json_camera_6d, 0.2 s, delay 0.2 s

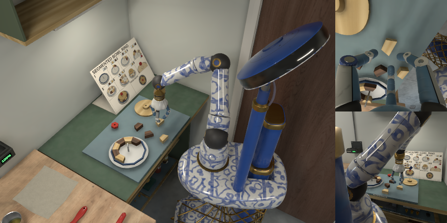R -43 34 1807, 0 72 69, 72 48 -50, 42, tips 0 -42 146, 20 12 147, -20 11 146. Base. Camera 1380, -1 -71 -70
{"arm": {"position": [-0.043, 0.034, 1.807], "rotation": [0.690, -0.502, 0.521, 0.724, 0.480, -0.496], "gripper": 0.042, "thumb": [0.000, -0.042, 0.146], "index": [0.020, 0.012, 0.147], "middle": [-0.020, 0.011, 0.146]}, "base": [0.000, 0.000, 0.000]}

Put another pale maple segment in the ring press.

{"arm": {"position": [-0.035, 0.033, 1.821], "rotation": [0.646, -0.540, 0.539, 0.763, 0.455, -0.459], "gripper": 0.042, "thumb": [0.000, -0.042, 0.146], "index": [0.020, 0.012, 0.147], "middle": [-0.020, 0.011, 0.147]}, "base": [0.000, 0.000, 0.000]}
